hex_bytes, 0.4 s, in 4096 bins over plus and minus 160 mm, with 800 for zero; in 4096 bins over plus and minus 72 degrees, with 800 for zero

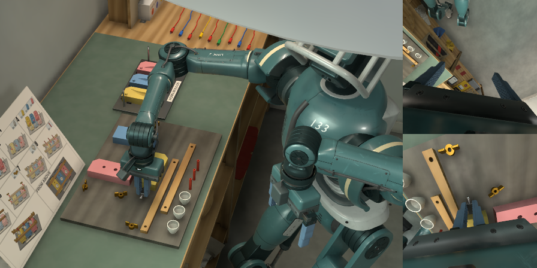R -118 1290 1208, 0 100 -1, -95 0 31, 13. L 216 991 855, 0 100 0, 42 0 -91, 110. Base. Camera 1336, 2 66 75, 100 -4 0

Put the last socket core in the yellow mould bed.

5F98B14E68067FB8F2FFF800800800800800800000800800800
